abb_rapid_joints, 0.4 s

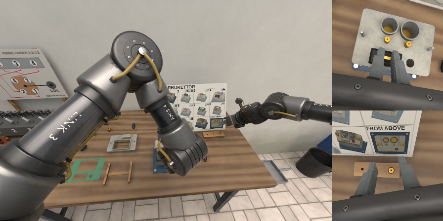R joints 98 40 -117 90 -36 -9 -66, 688 -265 963, 53 25 -81, 42 -91 0, 38. L joints 114 -19 -126 123 -72 -22 61, 457 36 968, 58 11 -81, 19 -98 0, 13. Torso joints 769. Base. Camera 135 10 1476, 77 9 -63, 12 -99 0
T_ROB_R: MoveAbsJ [97.5,40.1,-116.6,90.2,-35.8,-9.5,-66.3], vmax, fine, tool0;
T_ROB_R: g_MoveTo 38.2;
T_ROB_L: MoveAbsJ [113.9,-19.2,-126.5,122.6,-71.9,-21.6,61.1], vmax, fine, tool0;
T_ROB_L: g_MoveTo 12.8;
Set_torso [769.0];
Set_base [0.0,0.0,0.0];

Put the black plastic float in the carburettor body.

T_ROB_R: MoveAbsJ [97.5,40.1,-116.6,90.2,-35.8,-9.5,-66.2], vmax, fine, tool0;
T_ROB_L: MoveAbsJ [110.8,-20.2,-128.7,121.0,-71.9,-23.8,61.3], vmax, fine, tool0;
T_ROB_L: g_MoveTo 0.0;
